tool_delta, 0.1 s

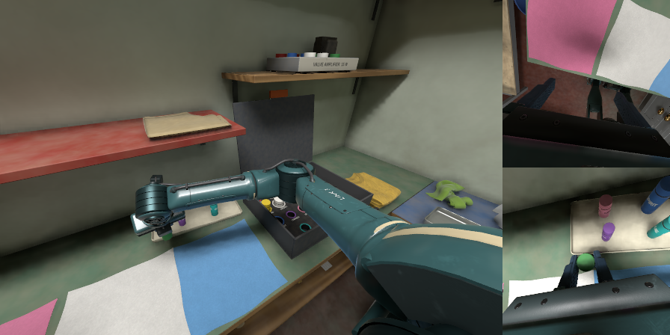R -257 410 376, -31 82 48, 84 -1 55, 28. L -390 287 15, 0 100 0, 84 0 55, 110. Base. Head -33 30. Camera 497, 0 50 87, 100 0 0

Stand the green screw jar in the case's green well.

R486525478500500500495 L500500500 E500501
